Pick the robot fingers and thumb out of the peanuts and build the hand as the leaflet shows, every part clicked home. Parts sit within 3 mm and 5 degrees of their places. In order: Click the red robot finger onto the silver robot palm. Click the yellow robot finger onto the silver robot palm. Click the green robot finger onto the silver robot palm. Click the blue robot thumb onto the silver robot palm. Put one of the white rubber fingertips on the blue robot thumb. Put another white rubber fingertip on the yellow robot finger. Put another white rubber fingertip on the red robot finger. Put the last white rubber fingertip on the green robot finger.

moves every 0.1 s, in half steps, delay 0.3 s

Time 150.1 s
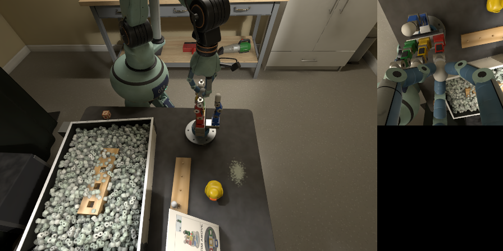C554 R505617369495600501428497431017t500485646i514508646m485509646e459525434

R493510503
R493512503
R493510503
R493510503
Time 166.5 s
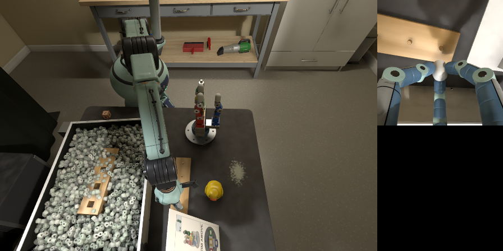C554 R474683295500600495464495407018t500483646i515508646m486508646e458584375

hold
hold
hold
hold
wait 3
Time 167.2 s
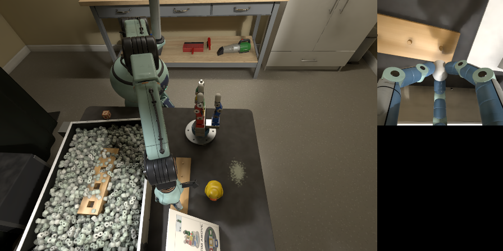C554 R474683295500600495464495407018t500483646i515508646m486508646e458584375

hold
hold
hold
hold
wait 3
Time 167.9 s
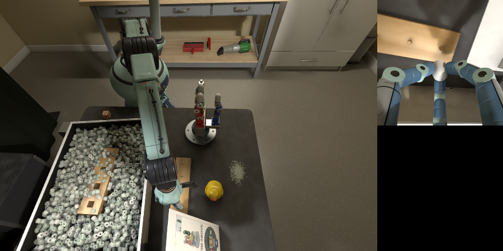C554 R474683295500600495464495407018t500483646i515508646m486508646e458584375

hold
hold
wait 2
Rm505496498
hold
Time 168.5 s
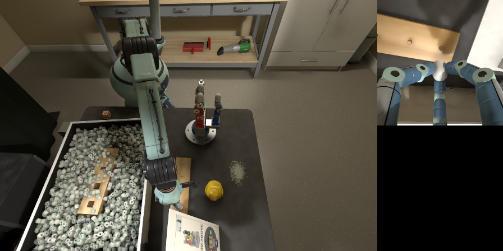C554 R474683295500600495464495407018t500483646i515508646m486508646e458584375

R502490508
R509470524
R515450544
R517438564
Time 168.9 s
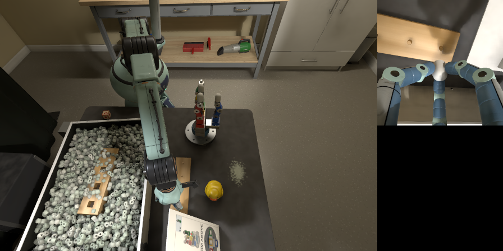C554 R474683295500600495464495407018t500483646i514508646m485507646e458583376

R518434577t500505498i493496497m507497497
R516432580501502503500i492495497m508496496
R514430581t500506498i492495496m509496496
R514430581
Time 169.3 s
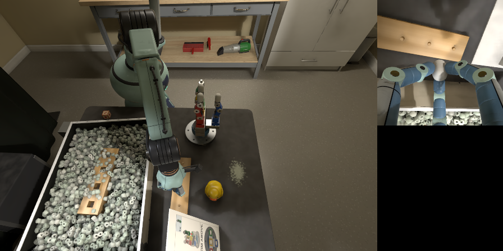C554 R477672306500600494464494407018t500483646i514508646m485507646e460569382

R513430578m508496496
R513426578
R513426578503500502500
R513426578
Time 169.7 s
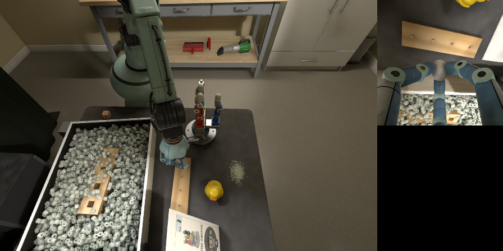C554 R480657324499600493463493407017t500483646i514508646m486507646e461549396

R516428578
R517426579502500501500
R519428580
R522430579501500503500
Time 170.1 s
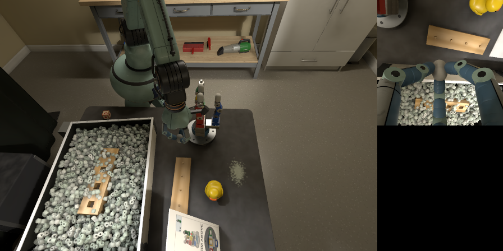C554 R483639343498600494463494407017t500483646i514508646m486507646e459532417

R526434579
R530436582
R536440583
R542446584
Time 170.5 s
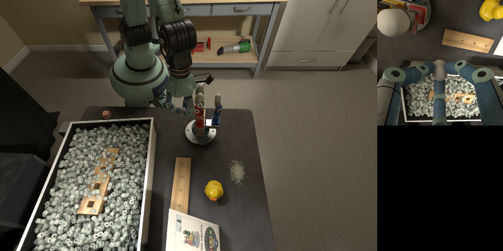C554 R487626358497600493463492407017t500483646i514508646m486507646e456525430

R549456584503500502500
R558468585
R560488579
R559510569
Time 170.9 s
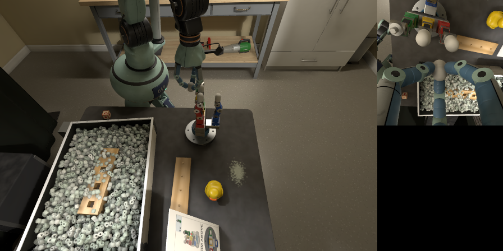C554 R495613377497600493463492407017t500483646i514508646m486507646e451520445

R541524548
R512532522
R493528503t499505498i494496497m507497497
Rt499504498i496497498m506498497
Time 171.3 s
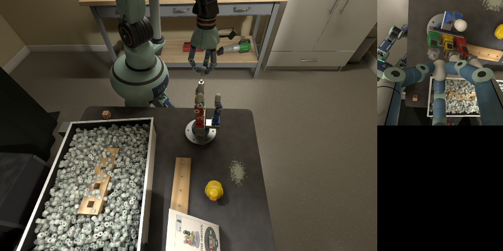C554 R507613392496600493464492407017t500483646i514508646m486507646e449518450

Rt499504498
Rt499504498
R500500500
hold
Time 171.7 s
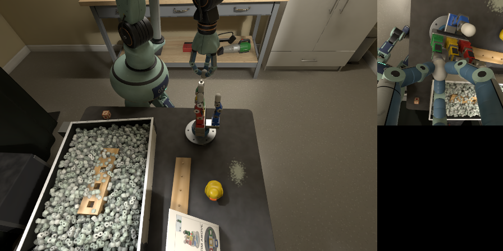C554 R506617394496600494463493407017t500483646i515508646m486507646e450519450

hold
hold
hold
R496506500
R491512499
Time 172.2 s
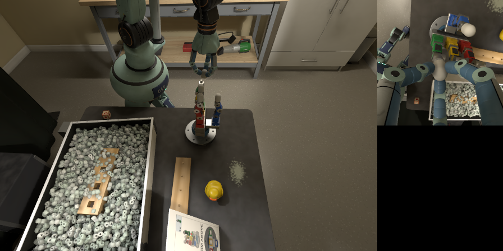C554 R507617394496600494464493407017t500483646i515507646m486508646e450519450

R489514498
R490512496
R494510499
R496510500
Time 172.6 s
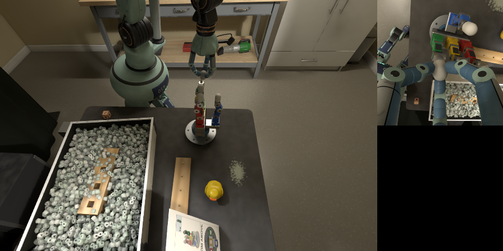C554 R505619394496600494464493407017t500483646i515507646m486508646e450519450

R498510499
R500508500
Ri494498497m504496497
Rt500505498i493497497m505496497
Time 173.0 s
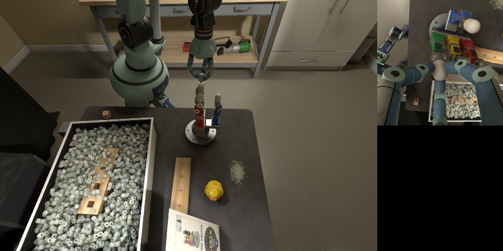C554 R504621393496600494463493407017t500483646i515507646m486508646e450519450

Ri492497496m506495497
Rt499506497i491496496m507495497
hold
R500506500
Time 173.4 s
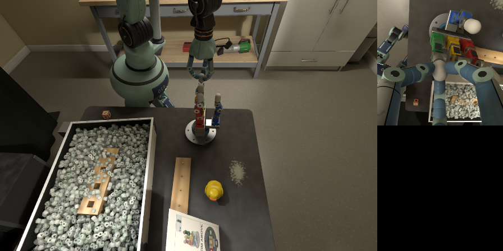C554 R504621393496600494464493407017t500483646i515508646m486507645e450519450

R500516500m508496496
R500524500
R501524498
R501524498
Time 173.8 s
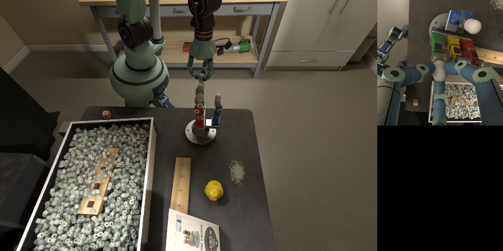C554 R504623393496600494464493407017t500484645i514508646m485507645e450519449

hold
hold
hold
R500508500
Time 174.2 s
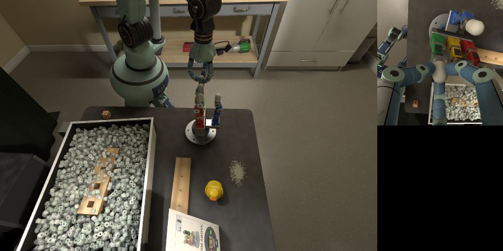C554 R504624393496600494464493407017t500484645i513509645m485507645e451519449

R500502500
R501500498
R503498499
hold
Rt500504498i493495496m508497497
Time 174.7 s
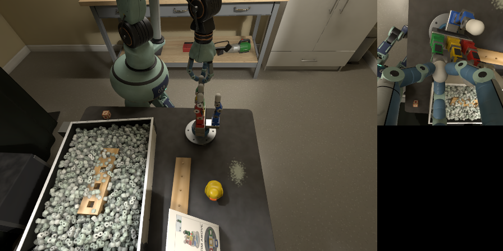C554 R504624393496600494464493407017t500484645i514509646m485507645e451519449

Rt500505498i492495496m509496496
R500500500
hold
Ri493495497m508497497
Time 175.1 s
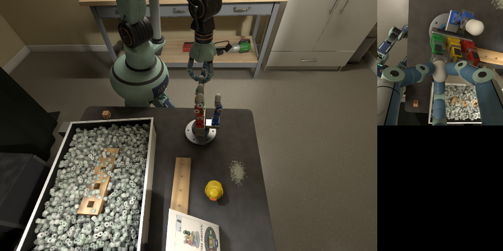C554 R504624393496600494464493407017t500483645i514509646m485507646e451519449

Rt500503499i495496498m506498498
hold
Ri494496497
Rt500502499i497498498m504499498
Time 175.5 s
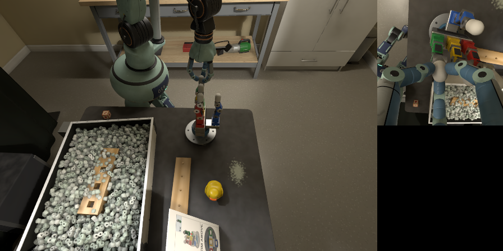C554 R504624393496600494464493407017t500483645i514509646m485507646e451519449

Rt500501500i499500500m501500500
Rt500498500i502501500m498501500
Rt500496500i504502500m497502500
Rt500493500i507504500m495503500
Ri506503500m495504500
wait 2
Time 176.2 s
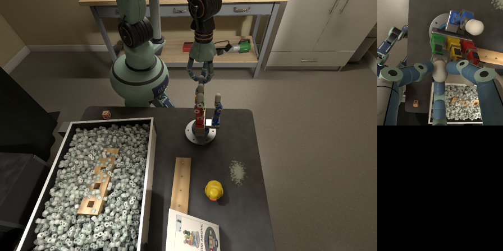C554 R504624393496600494463493407024t500480646i517510646m482509646e451519449

R500488500t500499501m499501501
R502466501
R501444503
R501426503
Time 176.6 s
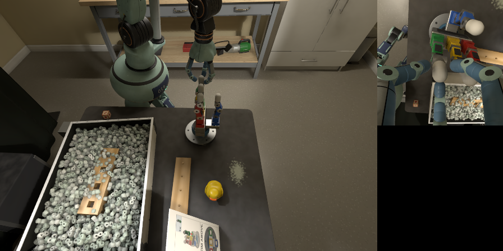C554 R504624393496600494464493407034t500475646i522513646m478512646e451519449

R500420500
R500428500
R500442500
R498456499
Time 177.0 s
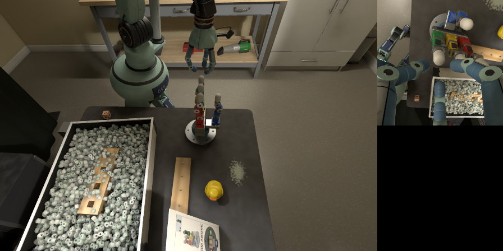C554 R504610394496600494464493407035t500475647i522513646m477513647e447518452

R498472499
R500488500
hold
hold
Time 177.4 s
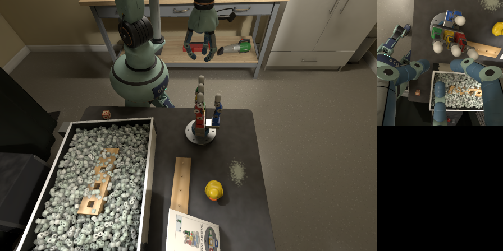C554 R504598394496600494464493407035t500475647i522513646m477513647e444517455

hold
hold
hold
hold
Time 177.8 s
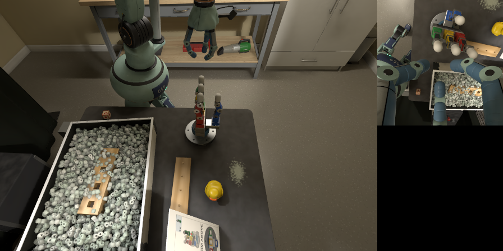C554 R504598394496600494464493407035t500475647i522513646m477513647e444517455

hold
hold
hold
hold
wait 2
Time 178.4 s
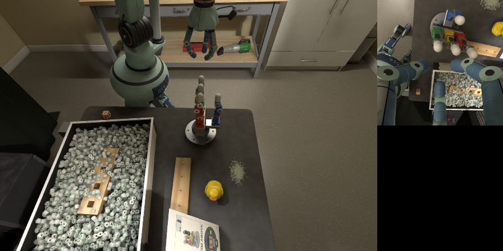C554 R504598394496600494464493407035t500475647i522513646m477513647e444517455

hold
hold
hold
hold
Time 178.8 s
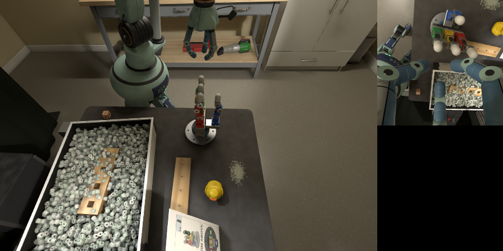C554 R504598394496600494464493407035t500475647i522513646m477513647e444517455

hold
hold
hold
hold
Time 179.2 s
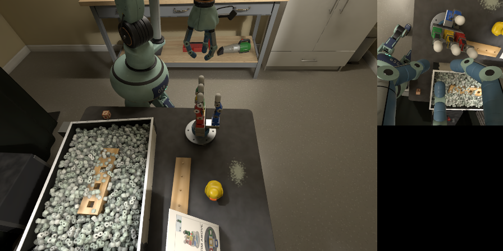C554 R504598394496600494464493407035t500475647i522513646m477513647e444517455

hold
hold
hold
hold
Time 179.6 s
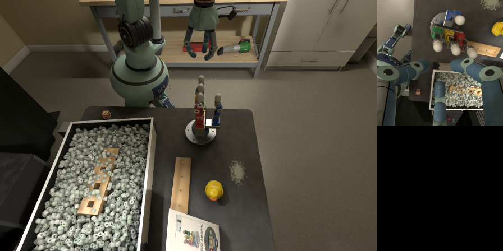C554 R504598394496600494464493407035t500475647i522513646m477513647e444517455

done
